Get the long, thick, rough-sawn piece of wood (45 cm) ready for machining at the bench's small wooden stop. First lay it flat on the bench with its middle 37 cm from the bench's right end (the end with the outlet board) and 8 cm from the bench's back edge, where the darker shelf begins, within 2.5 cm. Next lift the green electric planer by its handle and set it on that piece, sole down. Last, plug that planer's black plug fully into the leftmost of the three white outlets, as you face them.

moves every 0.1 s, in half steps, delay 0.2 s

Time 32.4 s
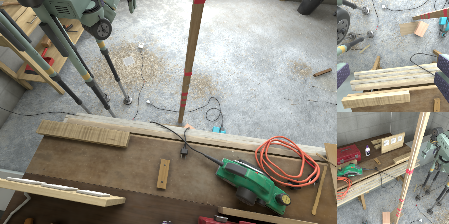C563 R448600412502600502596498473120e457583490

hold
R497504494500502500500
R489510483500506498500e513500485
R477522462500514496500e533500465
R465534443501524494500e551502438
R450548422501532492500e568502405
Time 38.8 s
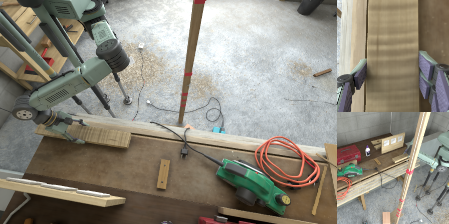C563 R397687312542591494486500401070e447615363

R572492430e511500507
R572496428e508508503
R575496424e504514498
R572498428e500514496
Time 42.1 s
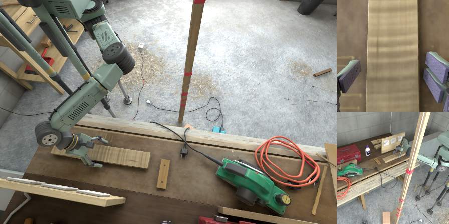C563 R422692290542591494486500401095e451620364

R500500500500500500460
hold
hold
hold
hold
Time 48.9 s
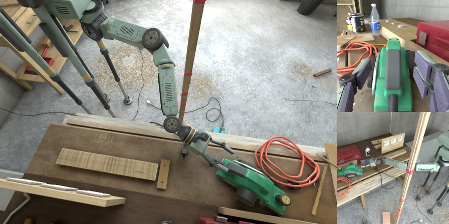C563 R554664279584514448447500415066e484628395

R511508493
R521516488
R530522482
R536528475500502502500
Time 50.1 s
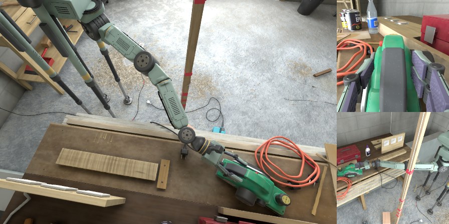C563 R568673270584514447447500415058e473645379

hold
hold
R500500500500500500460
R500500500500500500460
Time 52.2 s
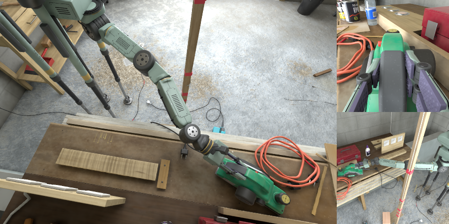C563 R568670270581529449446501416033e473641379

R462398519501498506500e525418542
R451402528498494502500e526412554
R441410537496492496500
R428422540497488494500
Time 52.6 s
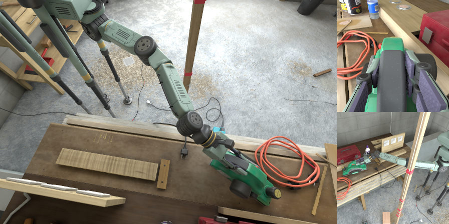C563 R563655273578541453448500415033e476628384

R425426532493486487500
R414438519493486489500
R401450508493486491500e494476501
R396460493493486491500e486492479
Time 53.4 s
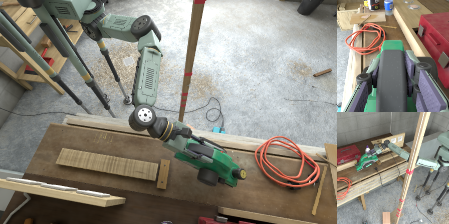C563 R527642280585544470467501406033e476610390

R385470482495484490500e444494445
R385470482495486490500e442496447
R387470486495488490500e440494449
R386470490495490490500e443494457
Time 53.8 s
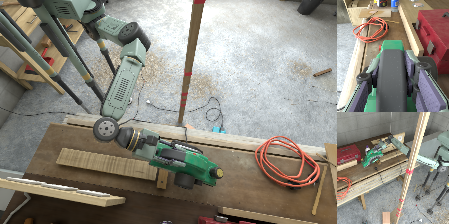C563 R504640276588544481478502403033e466610379

R386472496495492492500e449494466
R385476502e454492472
R383478508497498494500e458490478
R383476510e457490480
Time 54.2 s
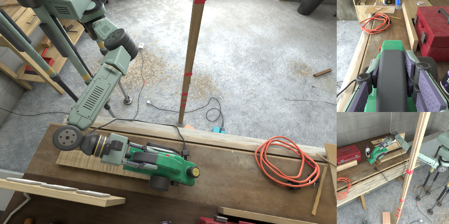C563 R479639274589544487485501401033e453609368

R387476511497500494500e452482480
R399478510e451482482
R413480509497500494500e457488484
R437482507e467494487
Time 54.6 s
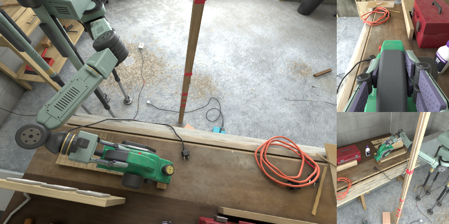C563 R459638276588545487485501401033e446608365

R459482505e477496492
R482482504e486496495
R492482503e490496497
Re494496499
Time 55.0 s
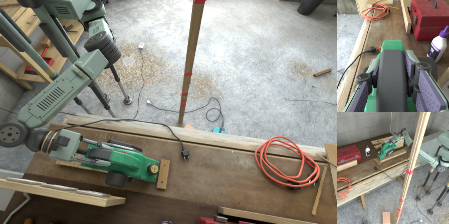C563 R448638276588546486484501401033e440607363

R496484504497498490500
hold
R498484504497500488500
hold
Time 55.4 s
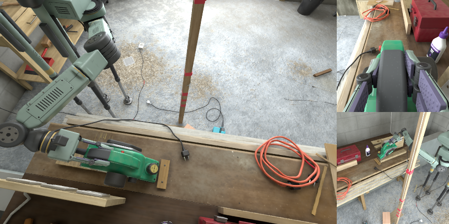C563 R447637276588545487485500401033e440607362

R498484502497500490500
hold
hold
hold
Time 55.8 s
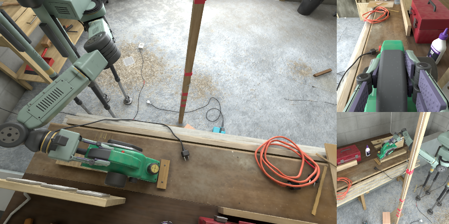C563 R448637276589544486485500401033e440607362

R496488504
R494494503
R490504503499500494500
R486512505498498498500e496506498
R477520506500498502500e496508498
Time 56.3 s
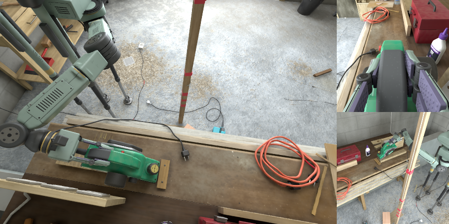C563 R447639276589543486485500401033e440608362

R469522507499500506500e496512496
R463526507501500512500e498514498
R463530507502500518500e500514498
R463530507502498520500e500514498
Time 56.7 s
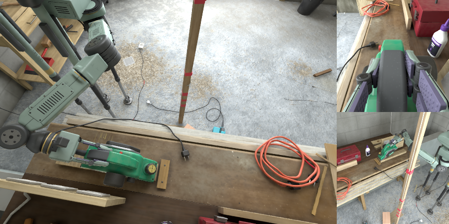C563 R443644277587547486485500401033e440610361

R463530509502498520500e502516498
R467530507502498520500e506518501
R471528506502500518500e506514501
R478524504503498514500e502502504
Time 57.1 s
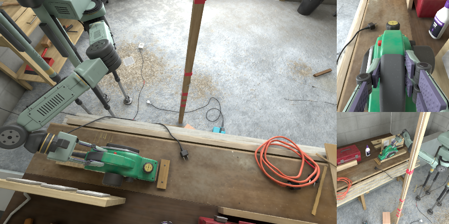C563 R436652278579561488485500401033e440613360

R482520504501498512500e499490506
R484518505501498512500e503494506
R488514505501498512500e508504505
R492508503503498510500e506504504
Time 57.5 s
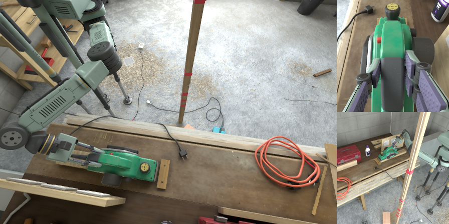C563 R432658279572569488484500401034e440614360

R496506504501496508500e506504504
hold
R500498504
hold
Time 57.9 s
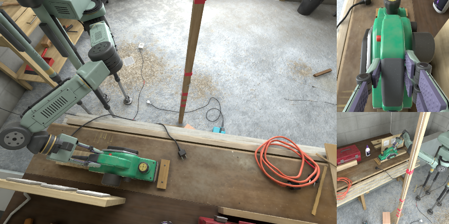C563 R430661279568573488484499401033e441615360

hold
hold
hold
hold
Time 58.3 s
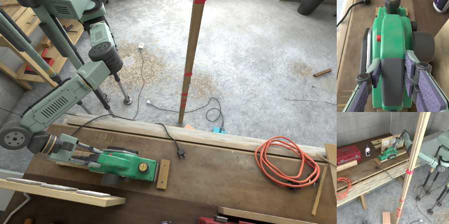C563 R430661279568573488484499401033e441615360

hold
hold
hold
hold
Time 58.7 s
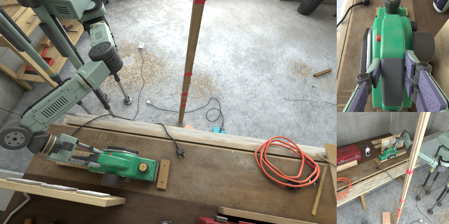C563 R430661279568573488484499401033e441615360

hold
hold
hold
hold
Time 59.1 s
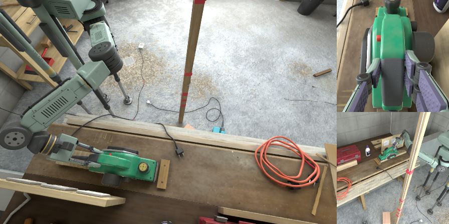C563 R430661279568573488484499401033e441615360

hold
hold
R498492502499500492500
hold
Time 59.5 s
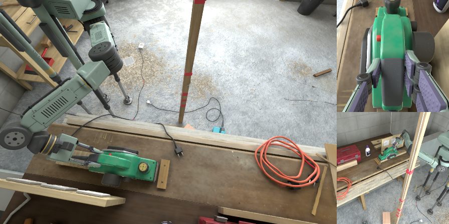C563 R430661279568573488484499401033e441615360

hold
R498492502498500500500
R500498500499500506523
hold
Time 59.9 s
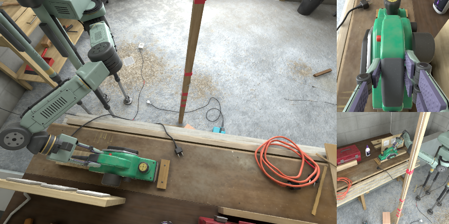C563 R430661279569571488484500401033e440615360

hold
hold
hold
R500504502500500500500
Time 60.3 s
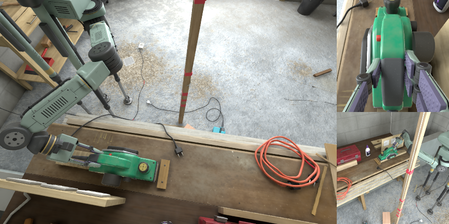C563 R430661279568573488484499401035e441615360

hold
hold
R498500502500500500506
R500494500501500506500
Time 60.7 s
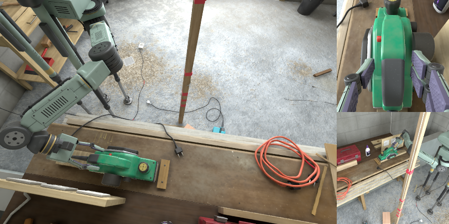C563 R430661279568573488484499401056e441615360

R504486500503498512500
R512468501502496518500
R516452503500496518500
R530442507494490520500
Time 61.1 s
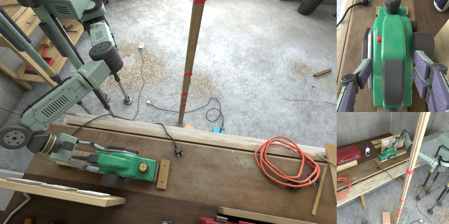C563 R430660279565575489485499401062e441615360

R547442514486480523494
R566456522476466524500e561480541
R582476531468454523500e576488553
R591492536462444523500
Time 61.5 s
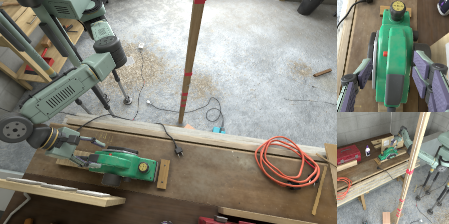C563 R436649281554584490493493400061e447611364

R597504538460440523500
R597514540462438525500
R597522540464438525500
R595524540466438525500e570530570
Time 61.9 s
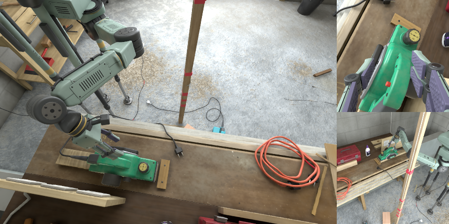C563 R454646287544589486531470410056e464611376

R597524540468436527500e564532572
R593526540470436528500e555538565
R591532536471436530500e549546564
R590540530473436530500e541552560
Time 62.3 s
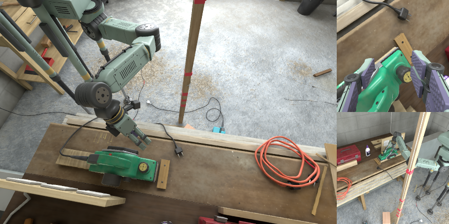C563 R476651297533592480576461447056e482620394

R588548525473436532500e534552549
R579560515475436530500
R574570508477436532500
R558568503482442529500
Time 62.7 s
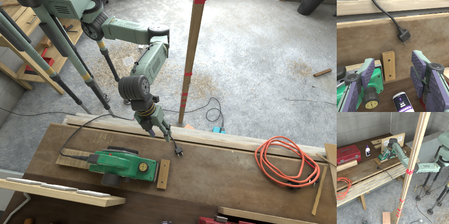C563 R492658302525594475595472488056e488628403

R544564500484450527500
R528548496488464519500
R514534495491476511500
R504516496496488506500
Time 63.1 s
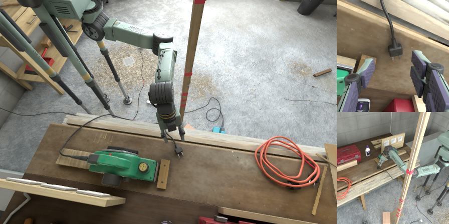C563 R504672303516594471595494531056e491640408

R500506498
hold
hold
R500508498500500498494e500498498
